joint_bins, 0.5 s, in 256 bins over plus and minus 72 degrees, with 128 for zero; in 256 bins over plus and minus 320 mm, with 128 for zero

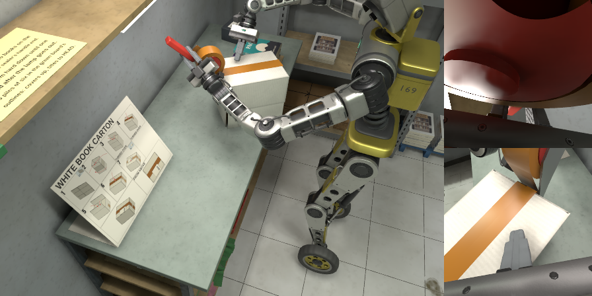R joints 88 32 -94 72 127 -59 -62, 549 -55 239, 2 68 -73, 100 -2 1, 0. L joints 60 31 -76 71 -88 -41 23, 683 126 340, 83 -32 46, 56 46 -69, 22. Torso joints 476. Base. Camera 128 1109 1082, 26 -61 -75, -92 -39 0

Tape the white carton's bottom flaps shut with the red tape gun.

128 128 128 128 128 128 128 0 132 129 127 130 119 126 124 0 128 128 128 128
